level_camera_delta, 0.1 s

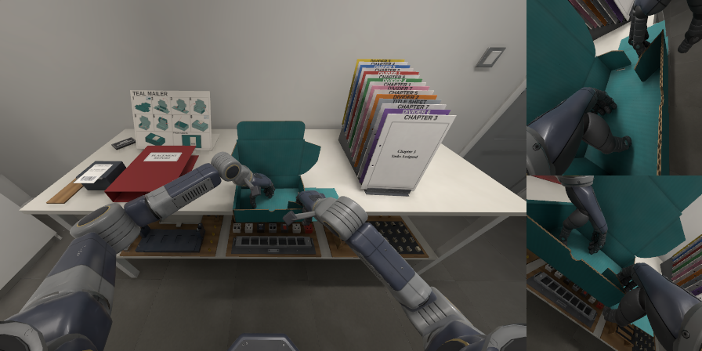R 131 485 359, -2 98 17, -11 -17 98, 43, tips 15 19 124, 21 80 126, 4 76 125, -12 76 122, -27 79 110. L -5 513 449, 1 100 0, -79 0 -62, 60, tips 22 -7 124, 21 -83 125, 4 -81 125, -12 -85 121, -28 -87 109. Base. Head 0 41. Camera 1330, 0 66 75, 100 0 0

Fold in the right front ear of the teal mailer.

R497500503500500500498t500499500i500496500m500501500r500496500l500496500 L496514502500501500499t493498501i500500500m500498500r500500500l500500500 B500500500
